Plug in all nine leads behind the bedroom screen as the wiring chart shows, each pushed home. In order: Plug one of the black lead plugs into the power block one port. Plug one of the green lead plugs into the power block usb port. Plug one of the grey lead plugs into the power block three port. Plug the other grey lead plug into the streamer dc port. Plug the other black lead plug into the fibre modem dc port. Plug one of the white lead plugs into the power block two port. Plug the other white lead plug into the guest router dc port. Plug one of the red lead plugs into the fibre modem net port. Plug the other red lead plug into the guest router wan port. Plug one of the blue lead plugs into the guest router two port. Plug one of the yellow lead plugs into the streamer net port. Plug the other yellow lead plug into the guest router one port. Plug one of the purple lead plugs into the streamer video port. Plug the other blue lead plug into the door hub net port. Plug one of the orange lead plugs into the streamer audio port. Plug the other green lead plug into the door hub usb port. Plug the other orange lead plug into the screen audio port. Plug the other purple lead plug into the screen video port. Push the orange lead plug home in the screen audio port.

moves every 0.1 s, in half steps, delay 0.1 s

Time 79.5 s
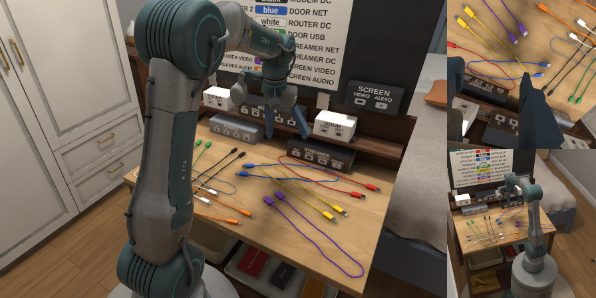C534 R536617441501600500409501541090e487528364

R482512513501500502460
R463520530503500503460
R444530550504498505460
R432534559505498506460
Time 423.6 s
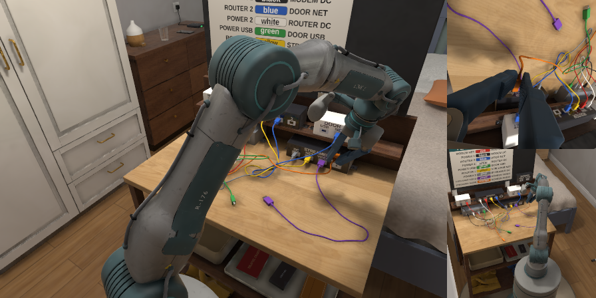C534 R577629424478594527424466556009e512541356

R532568577507488502500
R523568558506492501500
R514570537
R505564518
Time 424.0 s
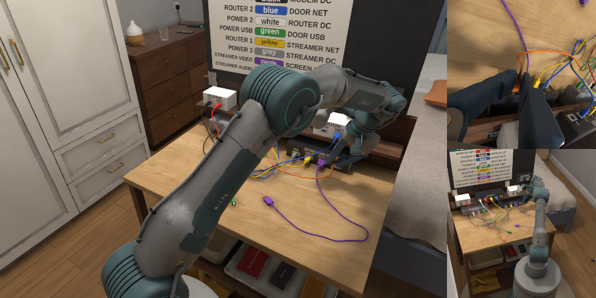C534 R583643438474592528421463549009e524555368

R503558508502500499500
R501542502
R501526502
R498514501
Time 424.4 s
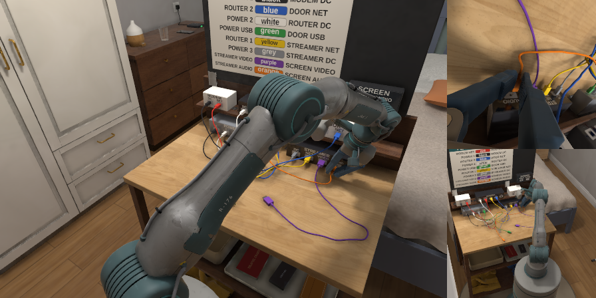C534 R584654440474592529421463549009e528561371

R498508501
hold
hold
R497502499
hold
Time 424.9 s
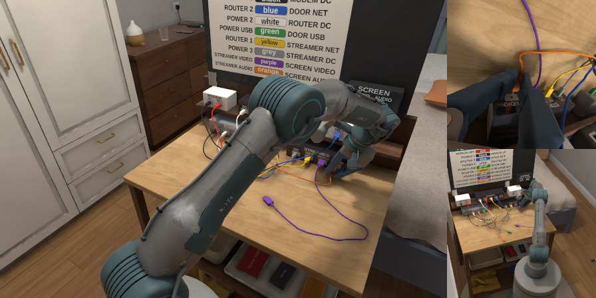C534 R584655440474592529421463549009e528562371

hold
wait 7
R498498501498500501500
R501498504
R503500508498500501500
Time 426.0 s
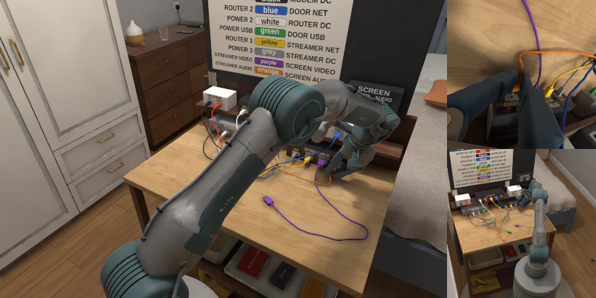C534 R585655441474592528421463549009e529562371

R503500508
R506500508
R507500510
R505500511
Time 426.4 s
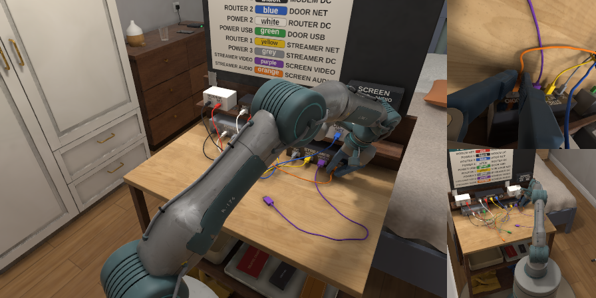C534 R586655442473592527422462549009e530564373

R506500513
R506500513
R507502514
R507502514
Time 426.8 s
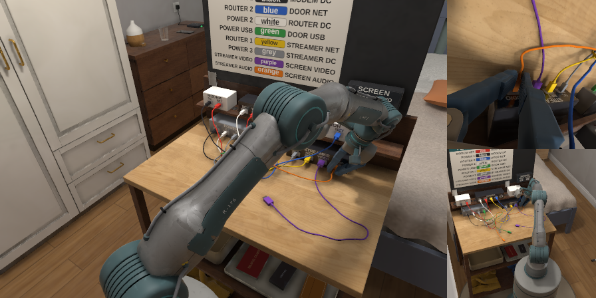C534 R587655444473592527422462550009e531567374

R503502508
R499502503
R496500498
hold
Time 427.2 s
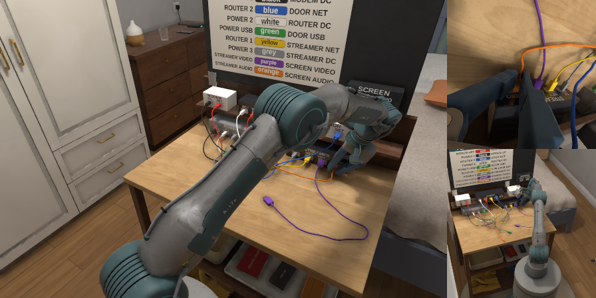C534 R587655445473592527422462550009e531568374

hold
R496500498
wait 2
R496500498500500500510
hold
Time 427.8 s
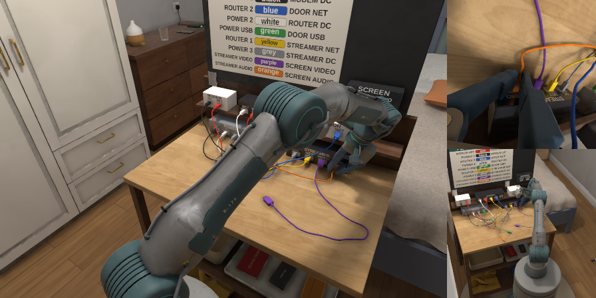C534 R587655445473592528422463550009e531567374

hold
hold
R501486494499500498500
R504462485498500497500
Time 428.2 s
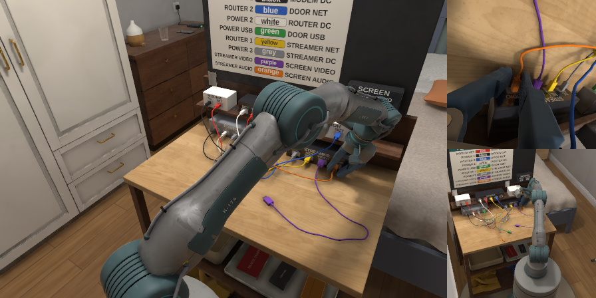C534 R587655444473592528422463550019e531567374

R500430476497500495500
R491406470497500495500
R478398461495500493500
R465404449493500493500
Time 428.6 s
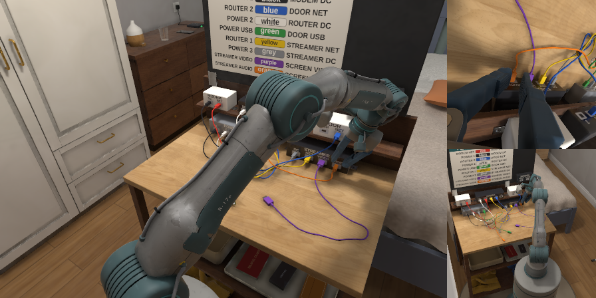C534 R587639439477594526421466551019e527560370

R452422434493500493500
R441444421493500493500
R433466410493500493500
R428480406493500493500
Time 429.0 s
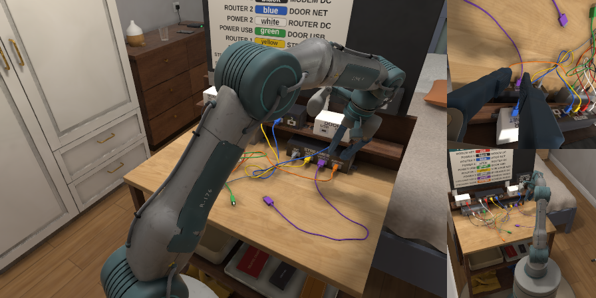C534 R577625425482596522419473552019e514544361

R431486407494500495500
R435488411494500495500
R445492424494500495500
R457494445
